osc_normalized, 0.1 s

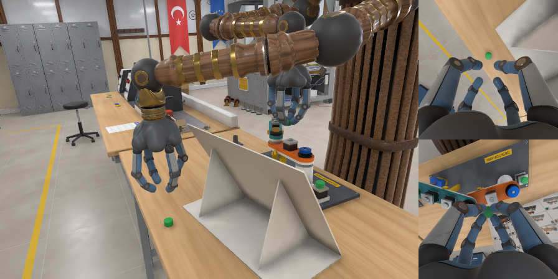R 410 188 233, 0 0 -100, 80 60 0, 19, tips 0 -19 179, 19 0 179, 0 20 178, -20 0 179. L 842 290 137, -1 0 -100, -92 -39 1, 43, tips 0 31 178, 31 0 179, 0 -32 178, -32 0 179. Base. Camera 889 993 491, -24 -91 -33, -96 27 -6

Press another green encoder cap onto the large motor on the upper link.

[-0.006, 0.022, -0.041, 0.000, 0.000, 0.000, 0.95, 0.000, 0.000, 0.000, 0.000, 0.000, 0.000, 0.000, 0.000, 0.000, 0.000, 0.000, 0.000, 0.003, -0.001, -0.121, 0.000, 0.000, 0.000, 0.56, 0.000, 0.000, 0.000, 0.000, 0.000, 0.000, 0.000, 0.000, 0.000, 0.000, 0.000, 0.000, 0.000, 0.000, 0.000]
